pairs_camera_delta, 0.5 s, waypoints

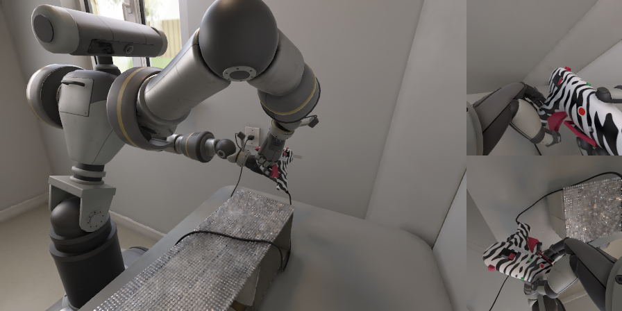R 107 -7 723, -17 8 98, -23 97 -11, 34, tips 12 15 104, 18 61 105, 4 62 106, -10 55 101, -23 59 92. L 140 59 759, 48 49 -73, -81 -7 -58, 55, tips 12 -5 105, 17 -72 105, 4 -73 105, -10 -68 102, -23 -69 92. Camera 516, 1 -93 -38

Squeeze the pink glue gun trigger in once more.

R: position x=+0 y=+0 z=+0 rotation rx=+0.0 ry=+0.0 rz=-0.1 grip=-15 thumb thumb_x=+3 thumb_y=+30 thumb_z=-10 index index_x=+0 index_y=-13 index_z=-3 middle middle_x=-1 middle_y=-15 middle_z=-5 ring ring_x=+0 ring_y=-2 ring_z=-1 little little_x=+0 little_y=+1 little_z=+0 | L: position x=+0 y=+0 z=+0 grip=-30 thumb thumb_x=+5 thumb_y=-50 thumb_z=-17 index index_x=+0 index_y=+34 index_z=-9 middle middle_x=+0 middle_y=+24 middle_z=-5 ring ring_x=+0 ring_y=+8 ring_z=+0 little little_x=+0 little_y=+7 little_z=+0
